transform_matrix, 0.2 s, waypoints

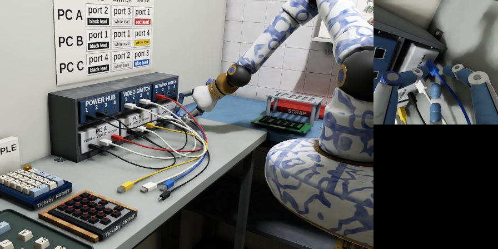R 621 -173 44, 77 4 -64, -64 -3 -77, 28, tips 0 -22 147, 19 11 147, -19 11 146. Base. Camera -35 862 383, 50 -82 -29, -84 -54 6
matrix: 0.050 -0.640 0.767 0.621 -0.999 -0.033 0.038 -0.173 0.001 -0.768 -0.641 0.044; gripper: 0.028; thumb: 0.000 -0.022 0.147; index: 0.019 0.011 0.147; middle: -0.019 0.011 0.146
base: 0.000 0.000 0.000

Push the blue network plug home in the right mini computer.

matrix: 0.049 -0.639 0.768 0.622 -0.999 -0.033 0.036 -0.173 0.002 -0.769 -0.640 0.037
